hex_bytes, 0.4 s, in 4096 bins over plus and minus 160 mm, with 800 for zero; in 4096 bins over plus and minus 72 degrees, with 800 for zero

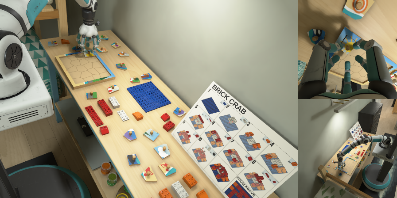R -238 725 1181, -2 100 -2, 24 -2 -97, 48, tips 0 -33 146, 34 -11 146, 19 25 146, -18 26 147, -29 -10 146. Base. Camera 792, 11 67 74, 99 -16 0

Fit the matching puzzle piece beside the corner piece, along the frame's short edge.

A28B4066C80180379EAFA8008008007CF80E7FF800800800800800800800800800800800800
